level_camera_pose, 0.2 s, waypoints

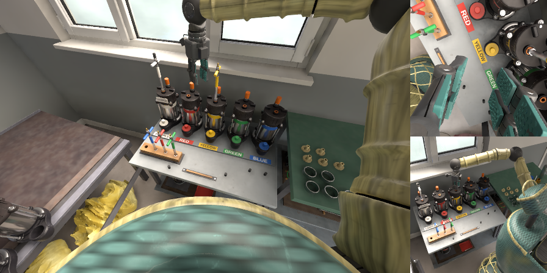R -28 329 612, 1 100 0, 83 -1 55, 40. Base. Camera 821, 0 77 64, 100 0 0
R493582403501600500583499555040 B500500500

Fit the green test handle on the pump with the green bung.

R486588397500600499553501585040
